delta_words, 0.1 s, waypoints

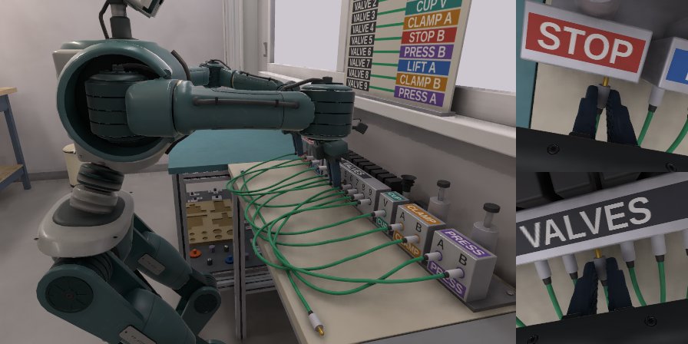R 206 327 827, 21 98 4, 23 -1 -97, 12. L 142 327 1106, 21 98 5, 22 0 -98, 12. Base. Camera 1184, 0 34 94, 100 0 0

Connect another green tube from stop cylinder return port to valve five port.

R right 9 away 2 tipaway 0 close 12 L right 9 away 2 close 12 B500500500
